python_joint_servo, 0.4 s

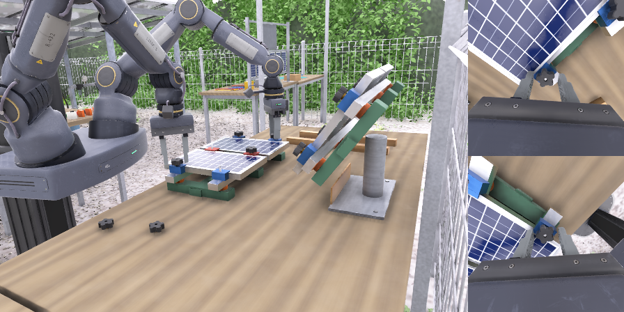R joints -8 46 29 116 -54 48 -38, 356 -21 91, 0 0 -100, -90 -43 0, 44. L joints -1 51 -15 72 -9 55 20, 584 286 91, 0 0 -100, -40 92 0, 44. Torso joints 579. Base. Camera 753 -857 362, -26 92 -29, 97 25 -5
right.servo_j([-0.137, 0.804, 0.502, 2.028, -0.948, 0.842, -0.670])
right.gripper.move(0.044)
left.servo_j([-0.015, 0.890, -0.269, 1.249, -0.163, 0.967, 0.345])
left.gripper.move(0.044)
torso.move(0.579)
base.move(0.000, 0.000, 0.000)

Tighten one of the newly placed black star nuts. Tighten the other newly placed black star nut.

right.servo_j([-0.006, 0.868, 0.671, 2.030, -1.075, 0.948, -1.478])
left.servo_j([-0.129, 0.920, -0.476, 1.256, 0.037, 0.958, 1.124])
